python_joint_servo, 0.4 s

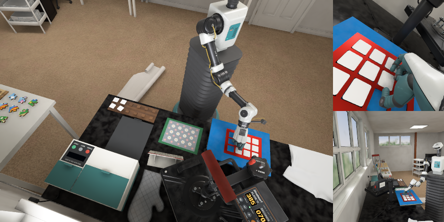R joints 37 -5 55 -30 -63 57, 638 -242 108, 9 8 -99, 70 -71 1, 27, tips 16 18 107, 16 76 108, 6 44 74, -10 42 65, -22 39 59. Torso joints 426. Base. Camera 797 -906 1124, -48 30 -83, 47 88 4
arm.servo_j([0.638, -0.086, 0.958, -0.526, -1.098, 0.991])
arm.gripper.move(0.027)
arm.move_thumb(0.016, 0.018, 0.107)
arm.move_index(0.016, 0.076, 0.108)
arm.move_middle(0.006, 0.044, 0.074)
arm.move_ring(-0.010, 0.042, 0.065)
arm.move_little(-0.022, 0.039, 0.059)
torso.move(0.426)
base.move(0.000, 0.000, 0.000)

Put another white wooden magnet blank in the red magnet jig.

arm.servo_j([0.534, -0.004, 1.235, -0.476, -1.328, 1.000])
arm.gripper.move(0.028)
arm.move_thumb(0.016, 0.017, 0.107)
arm.move_ring(-0.010, 0.041, 0.065)
arm.move_little(-0.021, 0.039, 0.060)
